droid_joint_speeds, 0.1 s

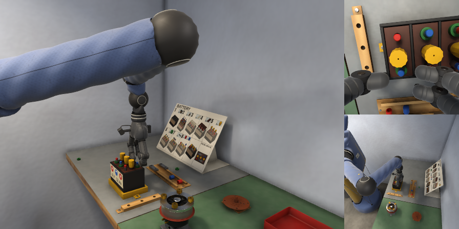R joints 119 53 -122 123 -74 10 93, 626 -322 125, -1 0 -100, 44 90 0, 34, tips 0 -29 159, 15 28 159, -15 27 160. Torso joints 683. Base. Camera -54 -1042 558, 76 61 -23, 63 -78 1

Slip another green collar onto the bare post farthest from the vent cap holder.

[0.03, 0.00, 0.02, -0.02, -0.03, 0.05, -0.01, 0.77, 0.000, 0.000, 0.000, 0.000, 0.000, 0.000, 0.000, 0.000, 0.000, 0.000, 0.000, 0.000, 0.00]
